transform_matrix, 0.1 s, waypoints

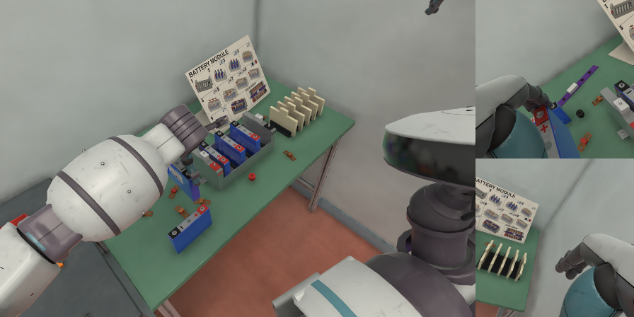R 477 -545 546, 0 0 -100, 100 0 0, 119, tips 21 -13 152, 30 130 154, 6 130 155. L 633 239 252, 0 0 -100, -97 -24 0, 119, tips 22 27 145, 31 -138 149, 7 -136 151. Base. Camera 101 331 850, 58 -32 -75, -50 -87 -2
right matrix: 0.000 1.000 0.000 0.477 1.000 0.000 -0.003 -0.545 -0.003 0.000 -1.000 0.546; gripper: 0.119; thumb: 0.021 -0.013 0.152; index: 0.030 0.130 0.154; middle: 0.006 0.130 0.155
left matrix: 0.236 -0.972 0.001 0.633 -0.972 -0.236 -0.002 0.239 0.002 -0.001 -1.000 0.252; gripper: 0.119; thumb: 0.022 0.027 0.145; index: 0.031 -0.138 0.149; middle: 0.007 -0.136 0.151
base: 0.000 0.000 0.000

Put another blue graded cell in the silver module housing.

right matrix: 0.000 1.000 -0.001 0.476 1.000 0.000 0.000 -0.545 0.000 -0.001 -1.000 0.546
left matrix: 0.219 -0.976 -0.002 0.674 -0.976 -0.219 -0.002 0.172 0.001 0.002 -1.000 0.263; thumb: 0.019 0.011 0.150; index: 0.030 -0.114 0.156; middle: 0.007 -0.122 0.153
base: 0.000 0.001 0.001
